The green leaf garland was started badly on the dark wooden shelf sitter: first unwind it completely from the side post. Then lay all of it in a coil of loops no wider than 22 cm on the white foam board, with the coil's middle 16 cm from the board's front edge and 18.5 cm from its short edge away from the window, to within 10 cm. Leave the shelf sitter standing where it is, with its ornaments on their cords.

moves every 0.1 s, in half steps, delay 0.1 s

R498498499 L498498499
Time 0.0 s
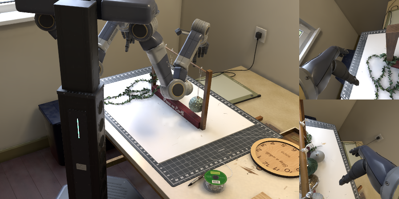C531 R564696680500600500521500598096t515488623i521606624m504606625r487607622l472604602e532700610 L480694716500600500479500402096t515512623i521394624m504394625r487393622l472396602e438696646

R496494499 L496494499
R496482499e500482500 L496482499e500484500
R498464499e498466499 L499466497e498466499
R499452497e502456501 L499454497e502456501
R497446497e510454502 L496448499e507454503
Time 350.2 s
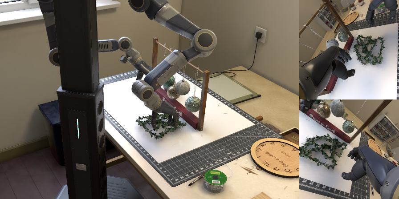C531 R520729583497600506588500547061t515509624i521585626m504585625r488585622l472588609e557639594 L503720642499600493403500526035t515478624i521429626m504428625r488428622l473426609e403679648

R482532512504534501500e478514479
R482536512506532502500e478518480
R487540512504528501500
R489542511502518501500
R493540508499510502500
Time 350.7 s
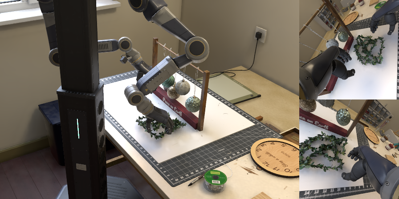C531 R517739587498599511598500519062t515508624i521585626m504585625r488585622l472588609e550644587 L503719642499600493403500526035t515478624i521429626m504428625r488428622l473426609e403679648

R494540509499508502500
R496538509500506500500e484522507
R496528511
R496520516
R496514516
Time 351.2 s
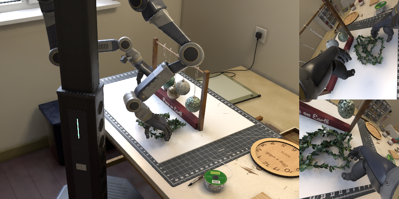C531 R516749590498599511599500514062t515508624i521585626m504585625r488585622l472588609e546649588 L503719642499600493403500526035t515478624i521429626m504428625r488428622l473426609e403679648

R494510515
R496506509
hold
hold
hold
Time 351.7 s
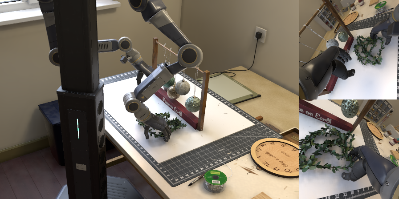C531 R515751592498599510599500514062t515508624i521585626m504585625r488585622l472588609e545651588 L503719642499600493403500526035t515478624i521429626m504428625r488428622l473426609e403679648

hold
hold
hold
hold
hold
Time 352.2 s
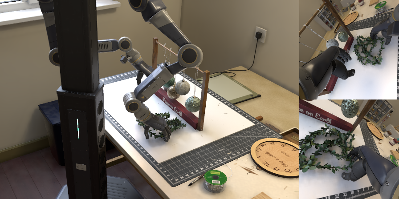C531 R515751592498599511599500514062t515508624i521585626m504585625r488585622l472588609e545651588 L503719642499600493403500526035t515478624i521429626m504428625r488428622l473426609e403679648

hold
hold
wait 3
Rt500503500i500499500m500498500r500498500l501498500
Rt500507500i500491500m500490500r500490500l501489500
Ri500489500m500490500r500490500
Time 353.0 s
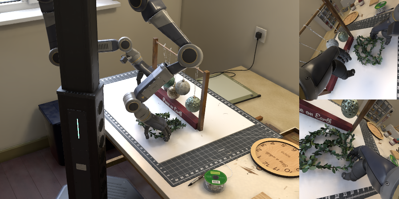C531 R515751592498599511599500514060t515509624i521584626m504584625r488584622l472587609e545651588 L503719642499600493403500526035t515478624i521429626m504428625r488428622l473426609e403679648

Rt500505501i500495500m500495500r500495500l500495500
Rt500504501i500496500m500497500r500497500l500498500
Rt500504500
Rt500500499i500499500m500499500r500497500l500498500
Rt500506499i500496499m500497499r500493500l500493500
